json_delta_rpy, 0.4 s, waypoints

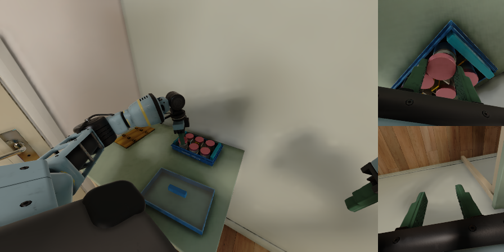R 496 -128 542, 14 4 -99, -24 97 0, 50. L 547 420 401, 9 -11 -99, 77 63 0, 47. Base. Head 41 32. Camera 181 59 802, 64 56 -53, 66 -75 0

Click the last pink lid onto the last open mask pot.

{"right": {"position": {"x": -0.3, "y": 0.2, "z": 0.2}}, "left": {"position": {"x": 4.8, "y": 2.8, "z": -20.8}, "rotation": {"roll": -1.1, "pitch": -0.3, "yaw": 0.0}, "grip": 0.33}, "head": {"pan": 0.1, "tilt": 0.0}}
